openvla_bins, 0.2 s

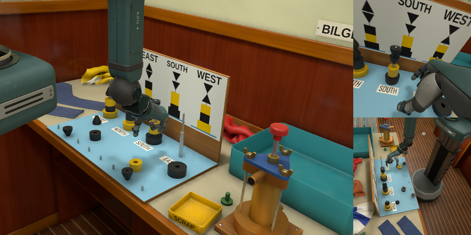R -84 40 1064, -26 65 71, 88 -14 45, 43, tips 15 7 124, 15 86 126, 6 43 75. Camera 1400, 6 -91 -41

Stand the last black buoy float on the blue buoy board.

153 150 110 133 149 139 113 128 128 128 128 128 128 128 128 128
